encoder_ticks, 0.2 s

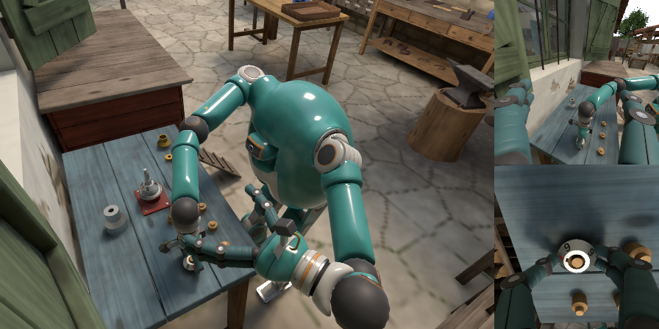R joints 105 0 -76 47 -93 84 -22, 482 175 25, 0 1 -100, 0 -100 -1, 52, tips 0 -35 146, 12 34 146, -12 34 147. L joints 53 65 30 83 -54 90 -123, 471 359 452, 35 -93 -7, -93 -36 2, 126, tips 0 75 145, 12 -74 147, -12 -74 147. Torso joints 451. Base. Camera 612 625 852, -41 -61 -68, -86 51 6
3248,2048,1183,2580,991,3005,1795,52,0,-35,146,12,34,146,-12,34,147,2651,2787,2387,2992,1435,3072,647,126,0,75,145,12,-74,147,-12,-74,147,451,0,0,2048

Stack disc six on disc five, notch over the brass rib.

3264,2074,1194,2615,1001,3025,1814,37,0,-28,145,12,30,146,-12,30,146,2651,2787,2386,2993,1435,3072,648,126,0,75,145,12,-74,147,-12,-74,147,451,0,0,2048
